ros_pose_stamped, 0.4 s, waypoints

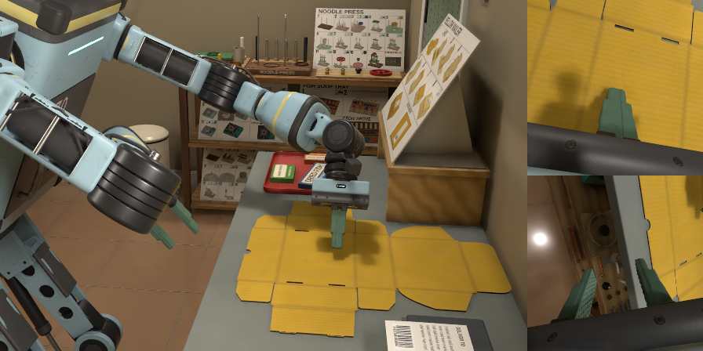R 329 -49 57, 56 20 -80, 82 1 58, 50. L 624 3 31, -2 -59 -81, -100 0 3, 0. Base. Camera 608 -1147 610, -10 93 -36, 99 11 1
right_pose: {position: {x: 0.3287, y: -0.0486, z: 0.0572}, orientation: {x: 0.646, y: 0.695, z: 0.278, w: 0.148}}
right_gripper: {position: 0.0496}
left_pose: {position: {x: 0.6236, y: 0.0034, z: 0.0313}, orientation: {x: 0.674, y: -0.671, z: 0.209, w: 0.228}}
left_gripper: {position: 0.0000}
base: {forward: 0.0000, left: 0.0000, turn_left: 0.000}

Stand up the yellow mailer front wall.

right_pose: {position: {x: 0.3288, y: -0.0487, z: 0.0573}, orientation: {x: 0.647, y: 0.694, z: 0.278, w: 0.148}}
left_pose: {position: {x: 0.6218, y: 0.0023, z: 0.0115}, orientation: {x: 0.674, y: -0.670, z: 0.210, w: 0.227}}
left_gripper: {position: 0.0003}
base: {forward: 0.0008, left: -0.0003, turn_left: 0.000}
